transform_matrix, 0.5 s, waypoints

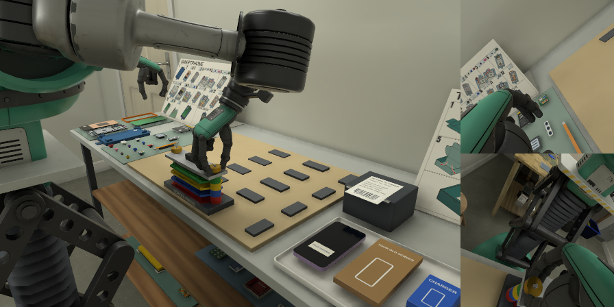R 351 -114 123, 2 0 -100, -97 22 -2, 22, tips 15 27 125, 24 64 126, 6 65 125, -10 40 65, -22 39 59. L 455 356 210, -1 -1 -100, -100 1 1, 50, tips 15 -14 124, 23 -79 125, 6 -79 125, -10 -41 66, -22 -39 60. Base. Camera -77 -699 437, 59 72 -37, 77 -64 -3
right matrix: -0.224 -0.975 0.017 0.351 -0.975 0.224 0.000 -0.114 -0.004 -0.017 -1.000 0.123; gripper: 0.022; thumb: 0.015 0.027 0.125; index: 0.024 0.064 0.126; middle: 0.006 0.065 0.125; ring: -0.010 0.040 0.065; little: -0.022 0.039 0.059
left matrix: -0.013 -1.000 -0.008 0.455 -1.000 0.013 -0.006 0.356 0.006 0.008 -1.000 0.210; gripper: 0.050; thumb: 0.015 -0.014 0.124; index: 0.023 -0.079 0.125; middle: 0.006 -0.079 0.125; ring: -0.010 -0.041 0.066; little: -0.022 -0.039 0.060
base: 0.000 0.000 0.000

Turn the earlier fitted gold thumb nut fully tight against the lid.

right matrix: -0.505 -0.863 0.015 0.351 -0.863 0.505 0.006 -0.115 -0.013 -0.010 -1.000 0.123; gripper: 0.005; thumb: 0.019 0.061 0.111; index: 0.021 0.047 0.119; middle: 0.005 0.050 0.118; ring: -0.010 0.040 0.059; little: -0.021 0.040 0.054
left matrix: -0.013 -1.000 -0.008 0.455 -1.000 0.013 -0.005 0.356 0.006 0.008 -1.000 0.210
